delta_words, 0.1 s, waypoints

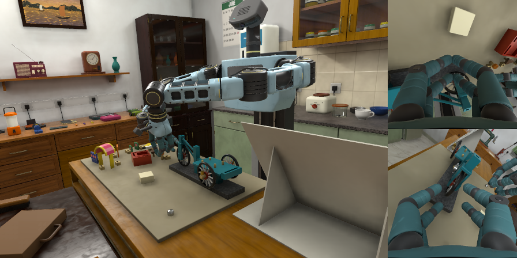R -111 300 1008, 62 35 -70, -49 -52 -70, 33, tips 18 -25 131, 19 25 131, -19 24 131, -19 -25 131. L -129 277 856, -2 95 31, -58 -26 77, 0, tips 19 6 130, 19 -7 130, -19 -6 130, -19 7 130. Base. Camera 404, -1 23 97, 100 6 0

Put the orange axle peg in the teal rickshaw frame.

R left 18 up 8 away 20 tipnear 22 ccw 21 tipleft 29 open 1i500500500m500500500r500500500 L up 1 away 1 cw 1t500498500i500503499m500503499r500497499 B500499500
